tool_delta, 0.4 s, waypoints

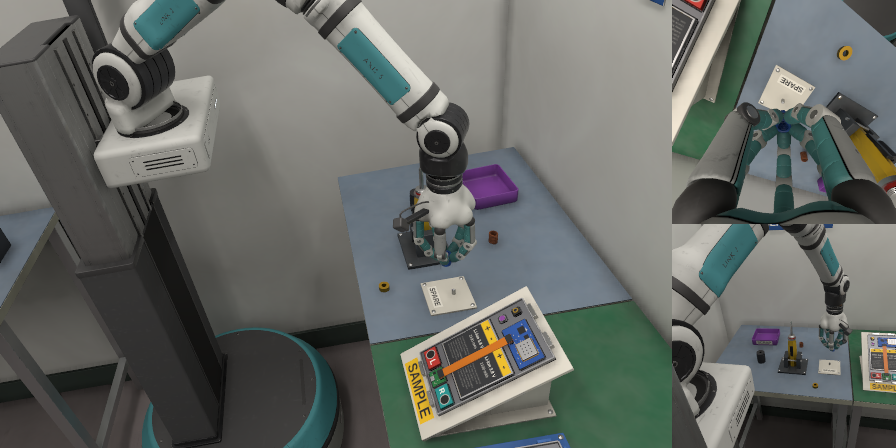R 114 655 753, 0 100 0, 34 0 94, 12, tips 0 -16 146, 14 -5 146, 7 11 146, -8 11 146, -15 -4 146. Camera 776, -8 60 80, 99 14 0

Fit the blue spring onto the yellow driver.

R519538393500500488488t500520487i474509480m484477479r516477479l528507480
